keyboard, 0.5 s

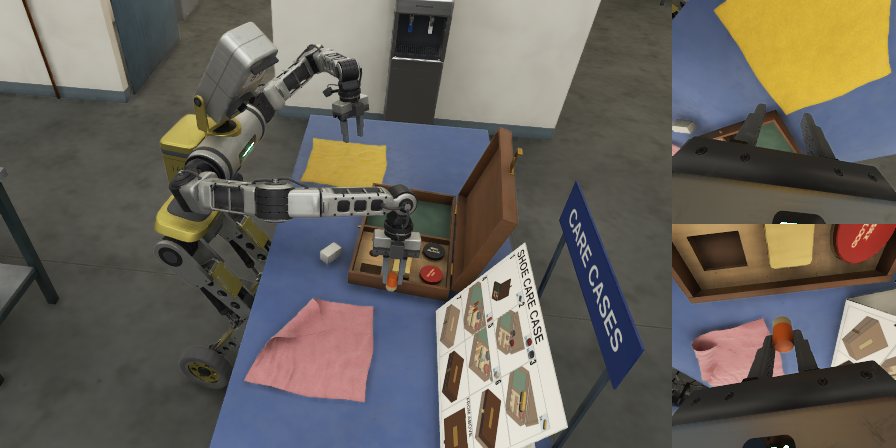R 170 942 863, -2 95 -30, 100 0 -8, 26. L 82 876 1413, 13 98 -15, 76 0 65, 50. Base. Camera 1037, 2 66 75, 100 -3 0

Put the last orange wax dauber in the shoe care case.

R> a6 r18 w41 q27 x26
